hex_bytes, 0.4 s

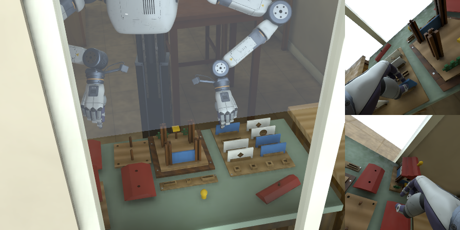R -287 865 1203, 0 100 0, -7 0 -100, 11, tips 15 28 125, 15 65 125, 6 43 74, -10 40 66, -21 39 59. L 160 1014 1365, 0 100 0, -18 0 98, 0, tips 18 -40 123, 17 -58 125, 6 -44 75, -10 -40 66, -21 -39 59. Base. Camera 1066, -2 57 82, 100 4 0

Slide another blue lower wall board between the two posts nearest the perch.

800800800800800800E2A8008008008008008008008008008008008008008008008048026038007E6801FFF800800800800800800800800800800800800800800800800800800
